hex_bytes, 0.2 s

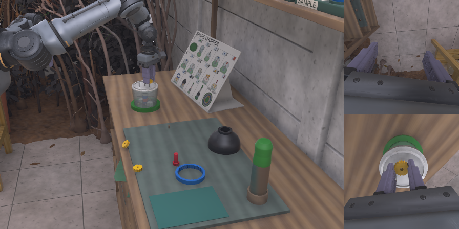R -101 578 1504, 0 100 0, -58 0 -81, 28. L -649 576 1714, 0 100 0, -100 0 3, 94. Base. Camera 716, 0 45 89, 100 0 0

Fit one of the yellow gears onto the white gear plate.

8067F780E800800800C16800800800800800800000800800800
